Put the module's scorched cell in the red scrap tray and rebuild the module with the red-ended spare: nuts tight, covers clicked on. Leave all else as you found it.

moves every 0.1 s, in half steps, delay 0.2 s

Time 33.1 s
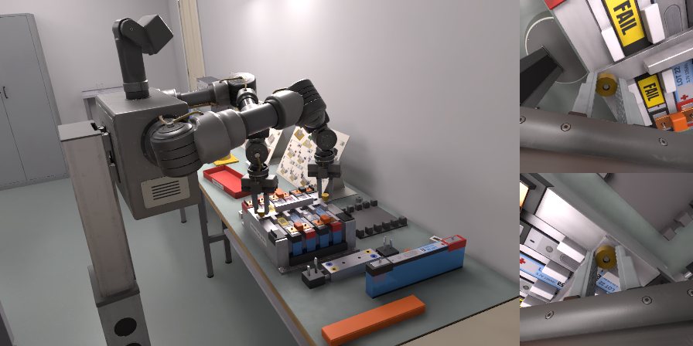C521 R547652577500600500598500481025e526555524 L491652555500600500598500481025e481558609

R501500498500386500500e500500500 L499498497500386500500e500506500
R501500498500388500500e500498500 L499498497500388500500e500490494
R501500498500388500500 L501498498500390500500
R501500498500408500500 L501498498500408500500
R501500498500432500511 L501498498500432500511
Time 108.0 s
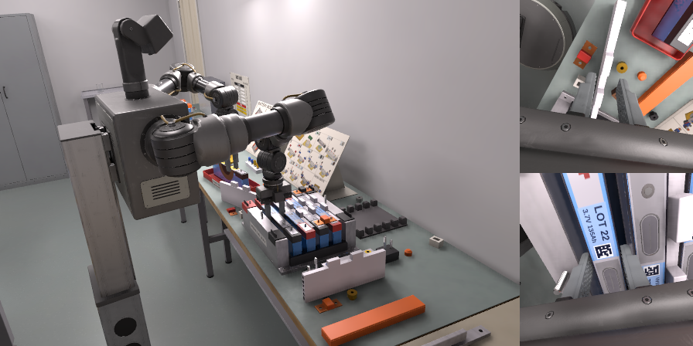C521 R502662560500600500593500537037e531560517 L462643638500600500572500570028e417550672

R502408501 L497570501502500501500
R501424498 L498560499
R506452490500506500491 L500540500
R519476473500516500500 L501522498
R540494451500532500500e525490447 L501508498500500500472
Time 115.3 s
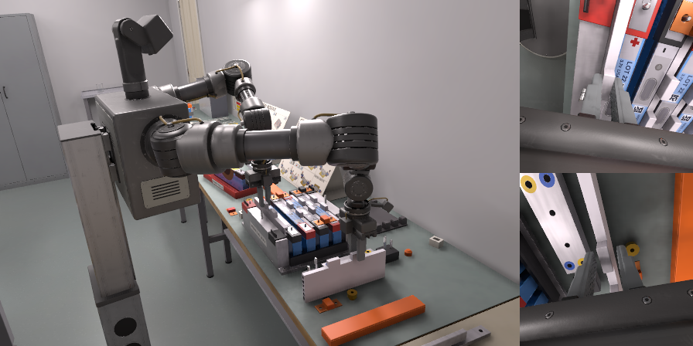C521 R556659493500600500537500407028e542559443 L494652566500600500593500537013e478549615

hold
L500502500
R500500500500500500472
hold
hold
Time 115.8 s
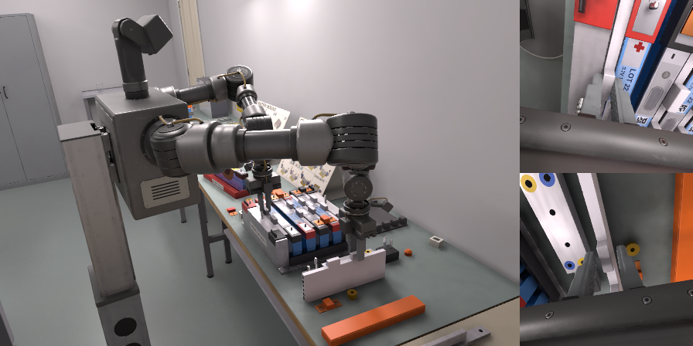C521 R556659493500600500537500407028e542559443 L494656566500600500593500537013e478553614

hold
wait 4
L500502500500500500515
hold
hold
hold
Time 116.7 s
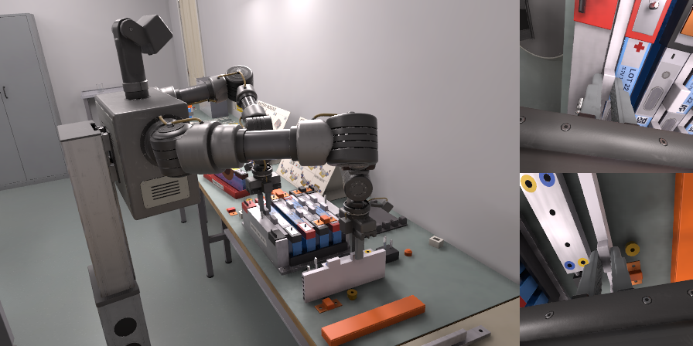C521 R556659493500600500537500407013e542559443 L494656566500600500593500537013e478553614

hold
hold
R500490500 L500490500
R500474500 L500474500
R500444500 L500450500
R499412502e490444488 L497430501e487440506
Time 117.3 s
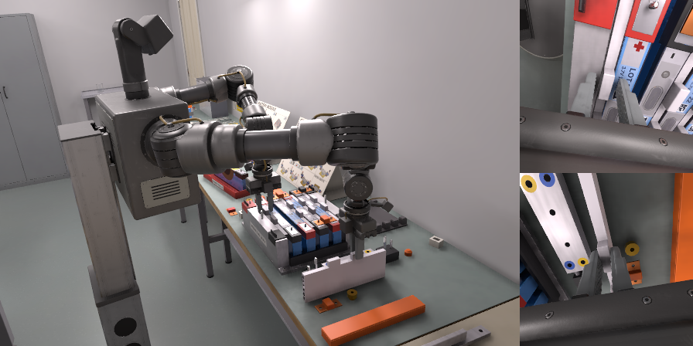C521 R556658493500600500536500407013e542559443 L494655566500600500593500537028e478553614

R497388501e486428486 L494430504500506500500
R494378504500504500500 L489454511500518500500
R485380516500512500500e482420502 L484480526500538500516
R473388537500526500500e483416521 L475494544500564500500
R457406563499544502500e487416551 L466500560499588502500
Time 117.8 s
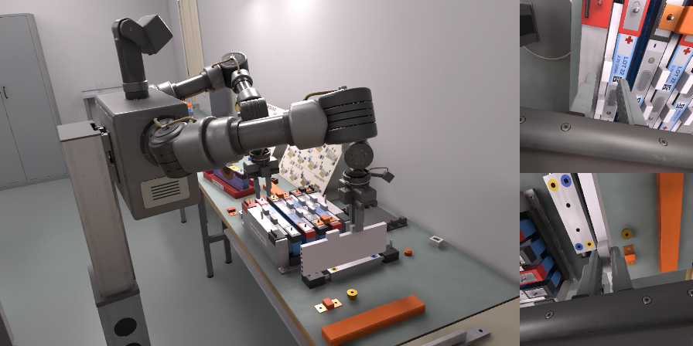C521 R556635494500600501535500406013e539546439 L493642567500600500596500529028e475541616

R436436589499564502500e494432573 L456500571499604502500
R421466605497576501500 L452500576500612500500
R415488611500580500500 L451500578500616500500
R414496613500582500500 L453500576500618500500e451488567
R416500611501584503500 L456500575500616500500e447488565
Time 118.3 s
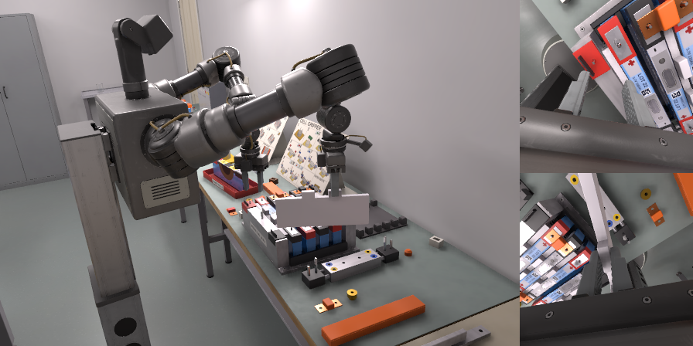C521 R542618513501600500487500401013e537529452 L483642583500600500587500450044e468537628

R414500613501584503500 L453500576500616500500e443490564
R414500613499584502500 L452500576500616500500e439496564
R419498606500578500500 L452500576500616500500e432508570
R429498590502568501500 L452502576500616500500e424524576
R448508568502552501500 L453514576500616500500e423536573
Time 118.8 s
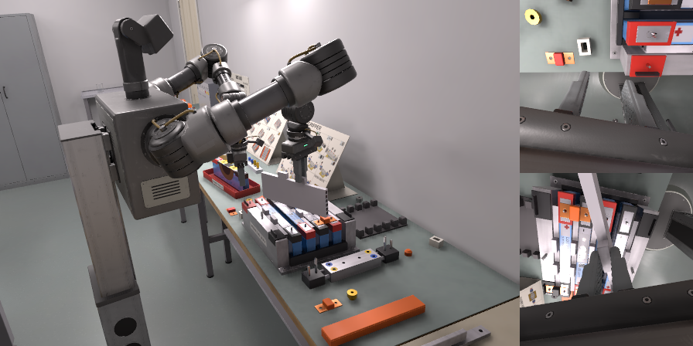C521 R521618540500600500425500434013e537528482 L472642602500600500505500400044e454535645

R466526543501534503500 L453534572500618500500e423564571
R484546520502518501500 L460560566502608501500e435578563
R495562507 L464586559502592501500e443596553
R499556502 L472582545502568501500e456590537
R502532501 L484556526500542500500
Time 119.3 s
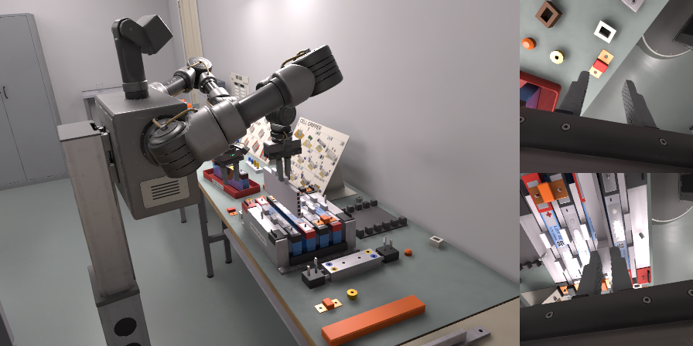C521 R511624553501600500407501463013e533532500 L461650620500600500421500439044e436546663

L491528512501522498500
R500500496500500500500 L497508503501508498500
hold
hold
hold
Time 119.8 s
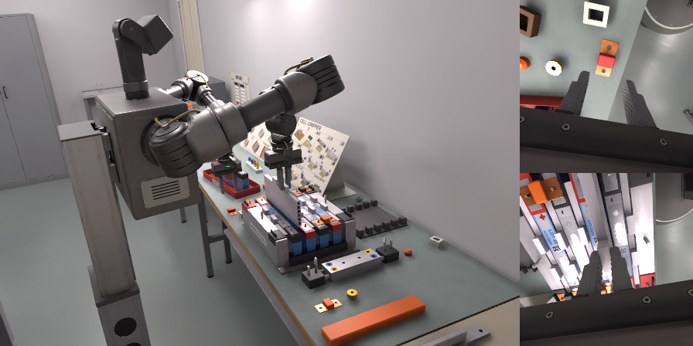C521 R511630553500600500407500463013e534538502 L458661625500600500407500463044e429560669

R499498502
hold
hold
hold
hold
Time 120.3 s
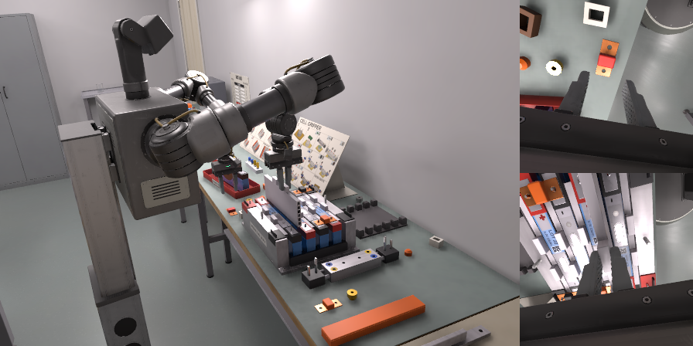C521 R511630553500600500407500463013e534538502 L458661625500600500407500463044e429560669

hold
R500504500
R498512499
R498524499
R500536500
R502550501
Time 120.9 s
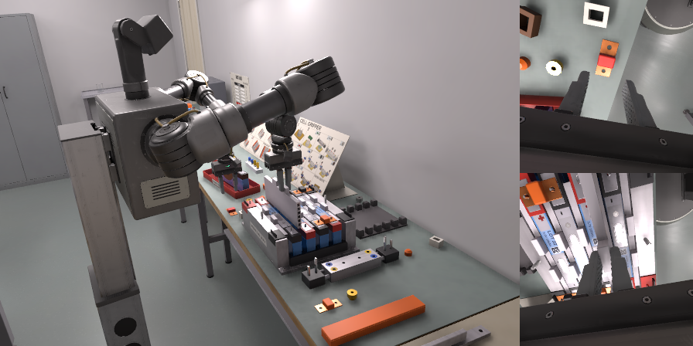C521 R511632553500600500407500463013e535539502 L458661625500600500407500463044e429560669

R500564500e506544513
R500570500e506550511
R500570500e504550512
R500562500e503546510
R500550500
